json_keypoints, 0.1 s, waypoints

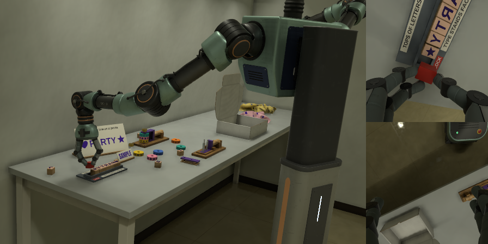R 447 -461 1158, 0 0 -100, 0 100 0, 126, tips 0 -75 146, 12 74 147, -12 74 147. L 479 537 833, -14 -6 -99, -72 -68 14, 15, tips 0 17 145, 12 -21 147, -12 -10 144. Base. Camera -899 1079 1346, 80 -56 -22, -56 -83 8
{"right": {"points": [446.7, -461.3, 1278.1, 446.7, -534.3, 1158.1, 446.6, -388.2, 1158.1], "thumb": [0.0, -74.9, 145.6], "index": [11.5, 73.7, 146.7], "middle": [-11.5, 73.7, 146.7]}, "left": {"points": [496.8, 543.4, 951.1, 466.9, 524.8, 835.1, 492.1, 548.7, 830.1], "thumb": [0.0, 16.9, 144.7], "index": [11.5, -20.6, 147.1], "middle": [-11.5, -10.0, 144.2]}, "base": [0.0, 0.0, 0.000]}

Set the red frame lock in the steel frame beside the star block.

{"right": {"points": [447.2, -461.8, 1277.7, 447.2, -534.9, 1157.7, 447.2, -388.8, 1157.7], "index": [11.5, 73.6, 146.8], "middle": [-11.5, 73.6, 146.8]}, "left": {"points": [497.3, 539.8, 939.2, 472.5, 526.6, 822.1, 487.5, 541.4, 819.1], "thumb": [0.0, 8.8, 141.3], "index": [11.5, -8.3, 143.1], "middle": [-11.5, -9.9, 144.2]}, "base": [-0.4, -0.2, 0.001]}
